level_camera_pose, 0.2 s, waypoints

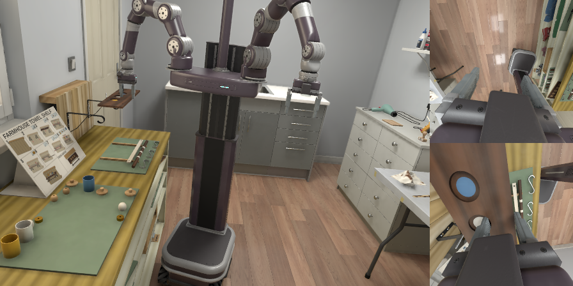R -454 438 1713, 1 100 0, 100 -1 0, 54. L 359 285 1133, 0 100 0, -97 0 25, 94. Base. Camera 739, 4 37 93, 99 -10 0
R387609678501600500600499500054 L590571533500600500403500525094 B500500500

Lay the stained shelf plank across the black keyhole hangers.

R365609688500600500600500501044
